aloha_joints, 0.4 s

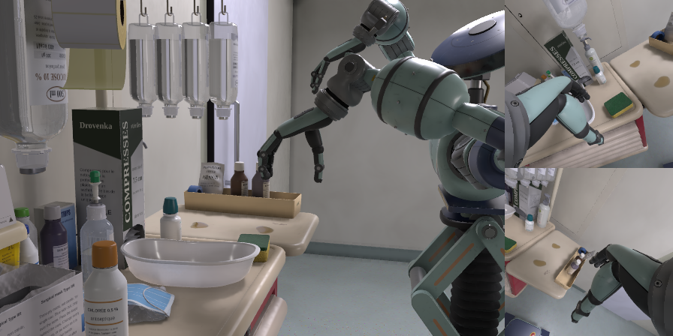R joints 147 22 -90 105 -71 92 -97, 380 -6 1322, 0 0 -100, 100 0 0, 96, tips 15 -12 123, 21 106 124, 4 106 125, -13 107 122. L joints 47 101 -19 121 94 -73 34, 419 428 1170, 5 -8 -100, -100 -8 -4, 80, tips 15 0 125, 21 -94 126, 4 -96 125, -12 -97 122. Torso joints 396. Camera 253 1432 1346, 24 -96 -16, -97 -24 1
[0.817, 1.762, -0.334, 2.114, 1.644, -1.275, 0.599, 0.83, 0.015, 0.000, 0.125, 0.021, -0.094, 0.126, 0.004, -0.096, 0.125, -0.012, -0.097, 0.122, 2.563, 0.380, -1.573, 1.829, -1.240, 1.611, -1.687, 1.00, 0.015, -0.012, 0.123, 0.021, 0.106, 0.124, 0.004, 0.106, 0.125, -0.013, 0.107, 0.122, 0.396]

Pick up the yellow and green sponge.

[0.684, 1.616, -0.386, 2.198, 1.361, -1.155, 0.848, 0.87, 0.015, 0.002, 0.124, 0.021, -0.096, 0.125, 0.004, -0.097, 0.125, -0.012, -0.097, 0.122, 2.565, 0.379, -1.572, 1.829, -1.239, 1.612, -1.685, 1.00, 0.015, -0.012, 0.123, 0.021, 0.106, 0.124, 0.004, 0.106, 0.125, -0.013, 0.107, 0.122, 0.396]
